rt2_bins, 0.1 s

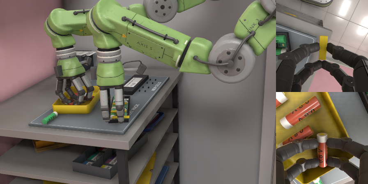R 566 3 27, -14 6 -99, -90 41 15, 11, tips 18 -13 130, 18 14 131, -18 14 131, -18 -13 129. L 393 166 63, 0 0 -100, -23 97 0, 7, tips 18 13 146, 18 -10 146, -18 -5 146, -18 5 145. Base. Camera 117 1002 425, 23 -92 -32, -97 -23 -5

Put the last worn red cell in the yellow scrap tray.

0 128 128 128 128 128 128 228 128 127 128 128 128 128 128 128 128 128 127 127 128 128 128 128 128 128 255 128 128 128 128 128 128 128 128 128 128 128 128 128 128 128
